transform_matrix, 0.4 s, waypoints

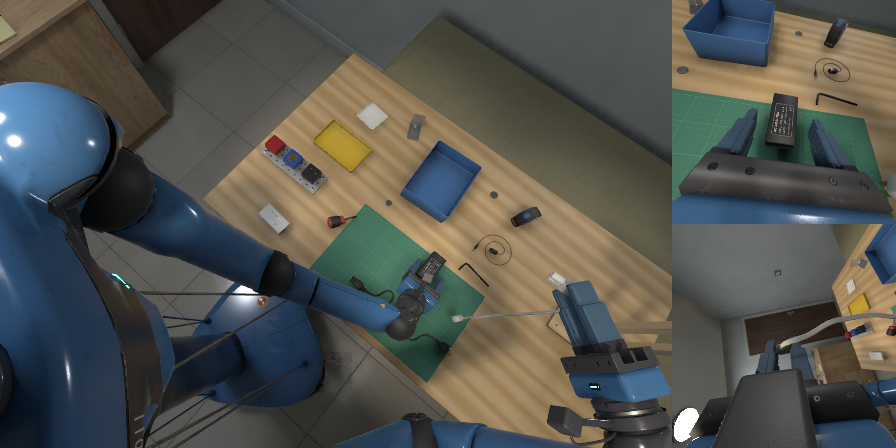R 586 -161 566, 25 96 -13, -2 -13 -99, 21. L 601 -52 58, 74 34 -58, 42 -91 0, 72. Base. Camera 265 -63 1014, 16 25 -96, 91 -41 4
right matrix: 0.968 -0.015 0.250 0.586 -0.250 -0.127 0.960 -0.161 0.017 -0.992 -0.126 0.566; gripper: 0.021
left matrix: 0.531 0.419 0.737 0.601 0.241 -0.908 0.343 -0.052 0.812 -0.004 -0.583 0.058; gripper: 0.072
base: 0.000 0.000 0.000

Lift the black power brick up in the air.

right matrix: 0.968 -0.015 0.250 0.586 -0.250 -0.127 0.960 -0.161 0.018 -0.992 -0.127 0.566; gripper: 0.012
left matrix: 0.531 0.417 0.737 0.604 0.242 -0.909 0.340 -0.050 0.812 -0.002 -0.584 0.034
